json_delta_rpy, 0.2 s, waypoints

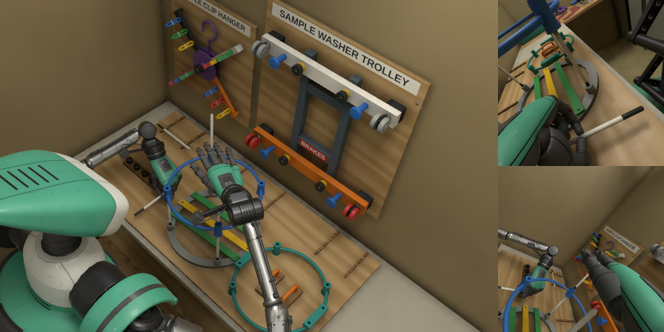R 415 -48 1160, 23 40 -89, 38 80 46, 29, tips 55 104 75, 27 143 97, 4 153 102, -17 145 98, -40 122 85. L 442 207 863, -16 0 -99, 0 100 0, 0, tips 17 -36 106, 19 -54 108, 7 -45 65, -10 -42 58, -22 -41 52. Base. Camera -187 -659 2204, 51 43 -75, 69 -73 6

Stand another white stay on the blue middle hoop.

{"right": {"position": {"x": -0.1, "y": -0.1, "z": -0.1}, "thumb": {"thumb_x": 0.1, "thumb_y": -0.1, "thumb_z": 0.0}, "index": {"index_x": -0.1, "index_y": 0.0, "index_z": 0.0}, "middle": {"middle_x": -0.6, "middle_y": -0.4, "middle_z": 0.6}, "ring": {"ring_x": 0.1, "ring_y": 0.1, "ring_z": -0.1}, "little": {"little_x": 0.0, "little_y": 0.8, "little_z": -0.7}}, "left": {"position": {"x": -0.9, "y": 0.0, "z": 14.0}, "rotation": {"roll": 0.0, "pitch": 0.1, "yaw": 0.0}, "thumb": {"thumb_x": 0.9, "thumb_y": -8.4, "thumb_z": -3.5}, "index": {"index_x": 1.6, "index_y": 8.4, "index_z": -4.4}, "middle": {"middle_x": 0.0, "middle_y": -0.1, "middle_z": 0.6}, "ring": {"ring_x": -0.1, "ring_y": -0.6, "ring_z": -0.1}, "little": {"little_x": 0.5, "little_y": 0.0, "little_z": -0.1}}, "base": {"forward": 0.1, "left": 0.0, "turn_left": 0.0}}
